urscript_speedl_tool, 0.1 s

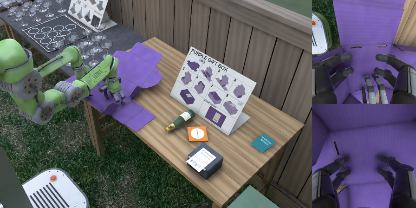R -232 1237 1330, 1 100 1, -68 -1 73, 69, tips 19 -43 145, 18 43 145, -18 43 145, -18 -42 145. L -367 1208 1407, 26 96 8, 64 -24 73, 48, tips 18 32 132, 18 -32 132, -18 -32 132, -18 32 132. Base. Camera 2033, 0 69 72, 100 0 0

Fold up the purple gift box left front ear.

speedl(in_tool([0.000, 0.000, 0.000, 0.00, 0.00, 0.00]), a=5) # right
rq_move(85) # right
set_thumb([0.000, 0.000, 0.000]) # right
set_index([0.000, 0.000, 0.000]) # right
set_middle([0.000, 0.000, 0.000]) # right
set_ring([0.000, 0.000, 0.000]) # right
speedl(in_tool([0.039, 0.102, -0.184, 0.50, 0.02, -0.24]), a=5) # left
rq_move(119) # left
set_thumb([0.000, 0.027, 0.030]) # left
set_index([0.000, 0.000, 0.000]) # left
set_middle([0.000, -0.009, 0.016]) # left
set_ring([0.000, 0.000, 0.000]) # left
set_base([0.000, 0.000, 0.00])
